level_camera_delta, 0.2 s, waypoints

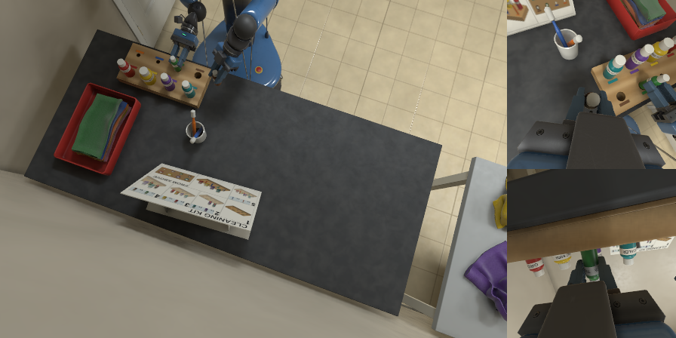R -316 1108 635, -38 14 -91, 92 0 -39, 27. L -144 1038 535, -52 76 -38, -59 0 80, 27. Base. Camera 1188, 0 98 18, 100 0 0

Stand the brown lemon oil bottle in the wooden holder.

R500505500500500500475 L500500500500500500473
